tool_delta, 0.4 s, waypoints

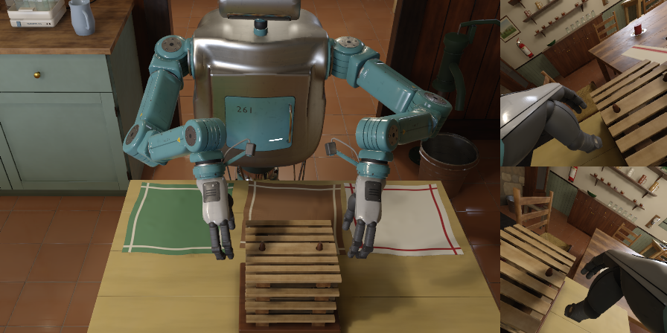R -41 781 738, 22 98 -1, -8 0 -100, 67, tips 15 6 124, 21 88 126, 4 88 125. L 210 777 737, -21 98 -1, -7 0 100, 61, tips 15 -9 125, 21 -85 126, 4 -85 126. Base. Camera 1779, 0 62 78, 100 0 0

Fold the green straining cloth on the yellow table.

R472470460500491495489t500508500i500494500m500493500 L533536474499491505496t500498499i500503499m500505499 B500500500
